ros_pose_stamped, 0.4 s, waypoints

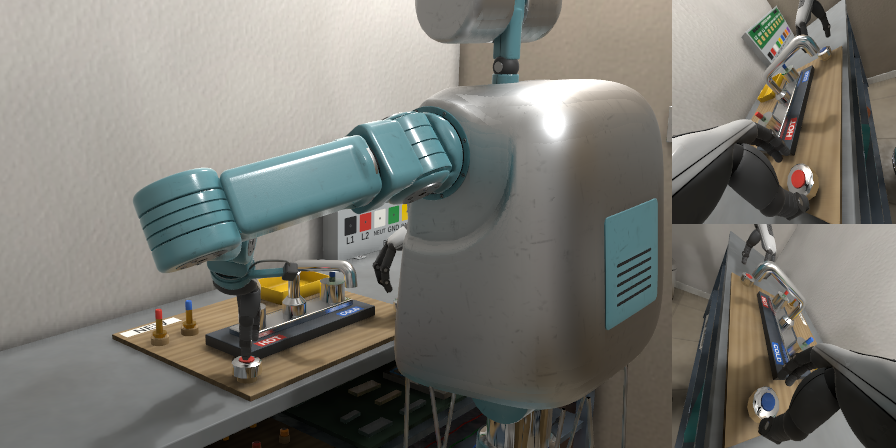R 336 -161 75, 0 0 -100, 70 71 0, 57, tips 15 11 124, 24 82 125, 7 83 125. L 345 244 74, 0 0 -100, -69 72 0, 57, tips 15 -10 124, 24 -82 126, 6 -83 125. Base. Camera -545 1053 546, 64 -73 -23, -75 -66 0
right_pose: {position: {x: 0.3363, y: -0.1606, z: 0.0749}, orientation: {x: 0.379, y: 0.926, z: -0.001, w: 0.000}}
right_gripper: {position: 0.0572}
right_thumb: {thumb_x: 0.0151, thumb_y: 0.0105, thumb_z: 0.1243}
right_index: {index_x: 0.0242, index_y: 0.0824, index_z: 0.1254}
right_middle: {middle_x: 0.0065, middle_y: 0.0830, middle_z: 0.1250}
left_pose: {position: {x: 0.3453, y: 0.2445, z: 0.0743}, orientation: {x: 0.375, y: -0.927, z: -0.001, w: 0.001}}
left_gripper: {position: 0.0569}
left_thumb: {thumb_x: 0.0146, thumb_y: -0.0105, thumb_z: 0.1245}
left_index: {index_x: 0.0235, index_y: -0.0824, index_z: 0.1255}
left_middle: {middle_x: 0.0063, middle_y: -0.0825, middle_z: 0.1252}
base: {forward: 0.0000, left: 0.0000, turn_left: 0.000}

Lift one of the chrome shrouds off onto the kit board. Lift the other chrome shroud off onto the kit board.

right_pose: {position: {x: 0.3701, y: -0.1281, z: 0.1361}, orientation: {x: 0.379, y: 0.926, z: -0.002, w: 0.000}}
right_gripper: {position: 0.0575}
right_thumb: {thumb_x: 0.0152, thumb_y: 0.0100, thumb_z: 0.1243}
right_index: {index_x: 0.0243, index_y: 0.0822, index_z: 0.1254}
right_middle: {middle_x: 0.0066, middle_y: 0.0828, middle_z: 0.1250}
left_pose: {position: {x: 0.3780, y: 0.2106, z: 0.1359}, orientation: {x: 0.371, y: -0.929, z: -0.001, w: 0.002}}
left_gripper: {position: 0.0570}
left_thumb: {thumb_x: 0.0147, thumb_y: -0.0106, thumb_z: 0.1245}
left_index: {index_x: 0.0239, index_y: -0.0829, index_z: 0.1255}
left_middle: {middle_x: 0.0066, middle_y: -0.0829, middle_z: 0.1251}
base: {forward: 0.0000, left: -0.0002, turn_left: 0.000}
